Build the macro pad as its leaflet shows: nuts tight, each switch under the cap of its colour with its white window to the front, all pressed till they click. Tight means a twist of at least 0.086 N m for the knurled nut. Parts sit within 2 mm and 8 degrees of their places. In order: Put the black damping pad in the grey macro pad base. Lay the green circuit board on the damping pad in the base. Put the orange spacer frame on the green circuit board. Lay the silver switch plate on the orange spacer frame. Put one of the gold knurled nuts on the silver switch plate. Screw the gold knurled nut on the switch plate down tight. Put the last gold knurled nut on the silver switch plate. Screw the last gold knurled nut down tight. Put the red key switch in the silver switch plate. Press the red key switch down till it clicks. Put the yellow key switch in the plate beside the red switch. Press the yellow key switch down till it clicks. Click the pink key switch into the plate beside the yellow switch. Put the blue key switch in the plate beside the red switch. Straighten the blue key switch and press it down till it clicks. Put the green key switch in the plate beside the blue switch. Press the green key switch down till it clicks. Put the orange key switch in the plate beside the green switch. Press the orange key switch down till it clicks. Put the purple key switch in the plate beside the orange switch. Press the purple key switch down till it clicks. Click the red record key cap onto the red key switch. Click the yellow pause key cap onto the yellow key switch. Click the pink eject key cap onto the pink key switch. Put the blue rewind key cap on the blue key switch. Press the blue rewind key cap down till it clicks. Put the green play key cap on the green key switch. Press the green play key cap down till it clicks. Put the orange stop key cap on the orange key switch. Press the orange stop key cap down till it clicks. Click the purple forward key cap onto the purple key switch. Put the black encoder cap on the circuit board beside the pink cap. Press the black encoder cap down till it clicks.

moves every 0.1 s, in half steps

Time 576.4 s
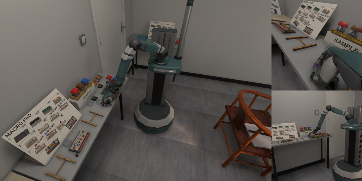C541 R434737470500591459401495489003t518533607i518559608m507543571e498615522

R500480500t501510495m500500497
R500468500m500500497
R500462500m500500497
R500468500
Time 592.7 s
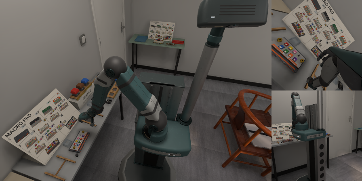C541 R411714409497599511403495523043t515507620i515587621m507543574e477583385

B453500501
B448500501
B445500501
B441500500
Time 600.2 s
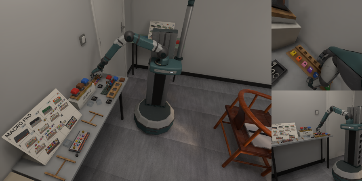C541 R393728564499600493401500513043t515507620i515587621m507543574e485615565

R501490511500502503500t501510489i501488487
R504482524500504503500t501511487i501488488
R508484546501508506500t501510489i501490493
R511496564501510508500t501508495i501492498
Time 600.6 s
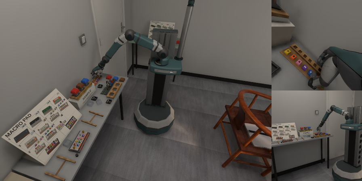C541 R394726571496600493402497517024t516519607i516573608m507543574e487612567

R512510570502510510500t501509498i501489499
R510520563502510510500t501510500i501495500
R507528542t501507500i501495500
R503530521t500505500
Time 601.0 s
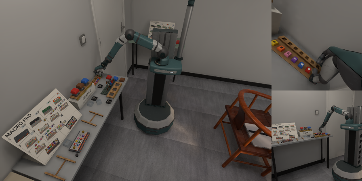C541 R395729581490599495403492523011t517528607i518566608m507543574e487614573

R501520508t499495499i500498499
Rt500498498i501495498m500500499
Rt500499500i500499500m500500501
Rt500503499i500497499m500500499
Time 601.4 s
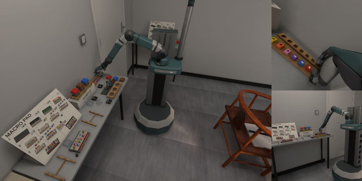C541 R395732582490599495403491523009t517528606i518562607m507543574e486615573

Rt500503501i499502501m500500501
Rt500502500i500499500
Rt501504499i501496499m500500498
Rt501501500i500501500m499500500
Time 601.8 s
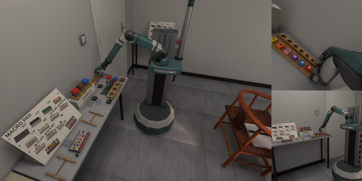C541 R395732582490599495403491523005t517531606i519560607m507543573e486615573

hold
Rt500499501i499503501
R500502497
R502510486499500502500
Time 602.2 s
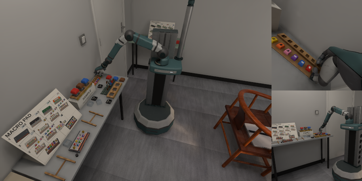C541 R395732581490599495403491523007t518531606i518563607m506543574e486615573

R504518477497500500500
R505524481497500500500
R502524491
hold
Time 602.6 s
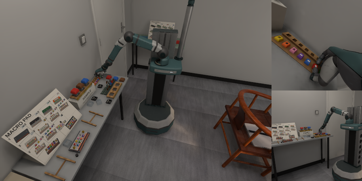C541 R396737578489599493403491523006t518531606i518562607m506543574e485618572

hold
R501502498i500501501
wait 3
Rt500505500i500496501
hold
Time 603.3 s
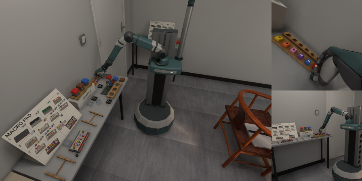C541 R396736578489599493403491523004t518533606i518561608m506543574e484618572

Ri500496500
R500504500t500499499i500499499
Rt501502498i501496498m500501499
Rt500505497i501494497m501500497
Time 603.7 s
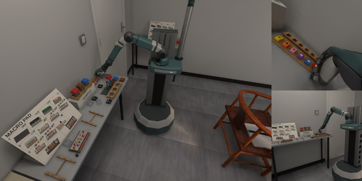C541 R396736578489599493403491523004t518533606i518561607m506543573e484618572

R500496500t500507497i501493497
R501484498m500500497
R500468500m500500497
R500454500m500500497
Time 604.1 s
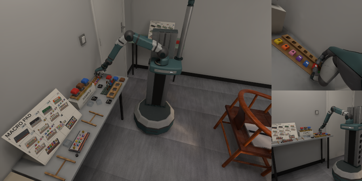C541 R396732578490599493403491523004t517533607i518560608m506543569e485616572

R500452500m500500497
R500458500
R500472500t501508496m500500497
hold
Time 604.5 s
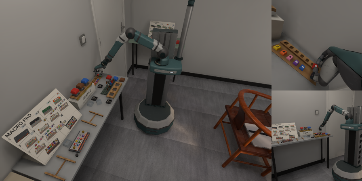C541 R396725578490599493403491523004t518533607i518560608m506543566e488610571

hold
Rm500501498
hold
hold
R519496503
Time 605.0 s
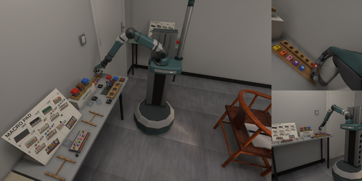C541 R396725578490599493403491523004t518533607i518560608m506544563e488610571

R540494505500502500500
R566490508
R582488511500504500500
R592486515500506500500
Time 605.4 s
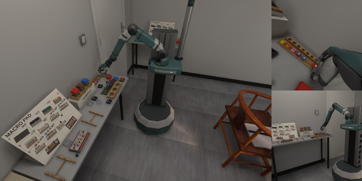C541 R408723580489599494404491525004t518533607i518560608m506544563e493602572

R596486513500506500500
R592488512500506500500
R583488512
R565492510500504497500
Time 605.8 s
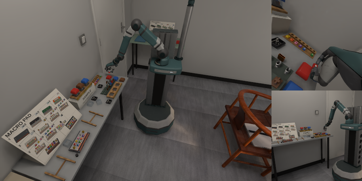C541 R428720583488599494405490529004t518533607i518560608m506544563e501593573

R546494507
R523498504
R509498502500500500500
hold
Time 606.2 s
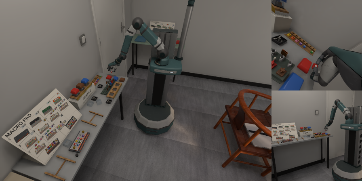C541 R433719583489599494405491530004t518533607i518560608m506544563e504590574

hold
hold
B501500500
B505500500
B510500500
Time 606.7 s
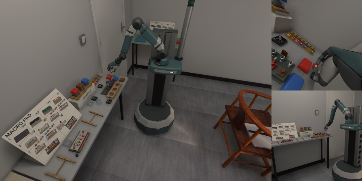C541 R432719583489599494405491530004t518533607i518560608m506544563e503590573

B516500500
B522500500
B528500501
B533500501
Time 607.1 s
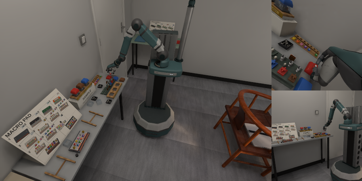C541 R431719572489599494405491530004t518533607i518560608m506544563e502590565

B538500501
B543500500
B547500500
B552500500
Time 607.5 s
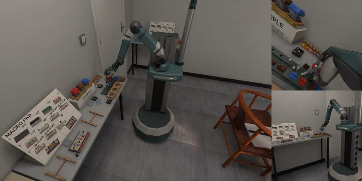C541 R428719557489599494405491529004t518533607i518560608m506544563e499590548

B557500501
B561500501
B563500501
B566500500
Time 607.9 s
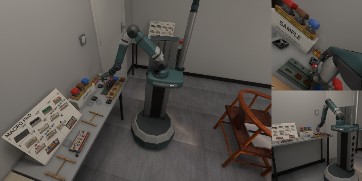C541 R423719529489599494405491529004t518533607i518560608m506544563e495590523

B570500500
B572500501
B574500501
B576500501
